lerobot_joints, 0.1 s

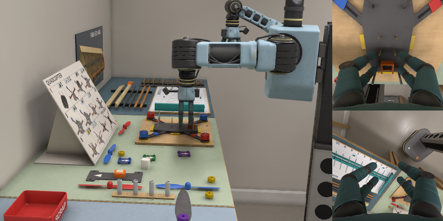R joints 118 98 -92 120 -80 114 70, 326 -424 254, 0 0 -100, -70 71 0, 42, tips 19 -29 131, 19 29 131, -19 29 131, -19 -29 131. L joints 90 16 -103 97 -92 77 6, 416 -6 54, 0 0 -100, 26 -96 0, 45, tips 19 31 131, 19 -31 131, -19 -31 131, -19 31 131. Torso joints 721. Base. Camera 9 1534 509, 29 -92 -26, -95 -31 2
{"right_j1.pos": 118.4, "right_j2.pos": 98.0, "right_j3.pos": -91.7, "right_j4.pos": 120.4, "right_j5.pos": -79.5, "right_j6.pos": 114.5, "right_j7.pos": 70.2, "right_grip.pos": 38, "right_thumb_x.pos": 18.6, "right_thumb_y.pos": -29.2, "right_thumb_z.pos": 130.6, "right_index_x.pos": 18.6, "right_index_y.pos": 29.0, "right_index_z.pos": 131.4, "right_middle_x.pos": -18.6, "right_middle_y.pos": 29.0, "right_middle_z.pos": 131.4, "right_ring_x.pos": -18.6, "right_ring_y.pos": -28.9, "right_ring_z.pos": 131.4, "left_j1.pos": 89.8, "left_j2.pos": 15.8, "left_j3.pos": -102.7, "left_j4.pos": 96.7, "left_j5.pos": -91.6, "left_j6.pos": 77.3, "left_j7.pos": 6.4, "left_grip.pos": 41, "left_thumb_x.pos": 18.5, "left_thumb_y.pos": 30.5, "left_thumb_z.pos": 131.2, "left_index_x.pos": 18.6, "left_index_y.pos": -31.1, "left_index_z.pos": 131.1, "left_middle_x.pos": -18.6, "left_middle_y.pos": -31.1, "left_middle_z.pos": 130.8, "left_ring_x.pos": -18.6, "left_ring_y.pos": 30.9, "left_ring_z.pos": 131.3, "t1.pos": 721.2, "forward.pos": 0.0, "left.pos": 0.0, "turn_left.pos": 0.0}

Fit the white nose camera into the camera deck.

{"right_j1.pos": 118.4, "right_j2.pos": 98.0, "right_j3.pos": -91.7, "right_j4.pos": 120.4, "right_j5.pos": -79.5, "right_j6.pos": 114.5, "right_j7.pos": 70.2, "right_grip.pos": 38, "right_thumb_x.pos": 18.6, "right_thumb_y.pos": -29.9, "right_thumb_z.pos": 131.2, "right_index_x.pos": 18.6, "right_index_y.pos": 29.3, "right_index_z.pos": 131.4, "right_middle_x.pos": -18.6, "right_middle_y.pos": 29.3, "right_middle_z.pos": 131.4, "right_ring_x.pos": -18.6, "right_ring_y.pos": -29.3, "right_ring_z.pos": 131.4, "left_j1.pos": 90.3, "left_j2.pos": 16.0, "left_j3.pos": -102.4, "left_j4.pos": 97.0, "left_j5.pos": -91.2, "left_j6.pos": 77.8, "left_j7.pos": 6.4, "left_grip.pos": 38, "left_thumb_x.pos": 18.5, "left_thumb_y.pos": 27.5, "left_thumb_z.pos": 130.7, "left_index_x.pos": 18.6, "left_index_y.pos": -27.5, "left_index_z.pos": 130.6, "left_middle_x.pos": -18.6, "left_middle_y.pos": -27.7, "left_middle_z.pos": 130.3, "left_ring_x.pos": -18.6, "left_ring_y.pos": 26.5, "left_ring_z.pos": 130.8, "t1.pos": 721.2, "forward.pos": 0.2, "left.pos": 0.1, "turn_left.pos": 0.0}
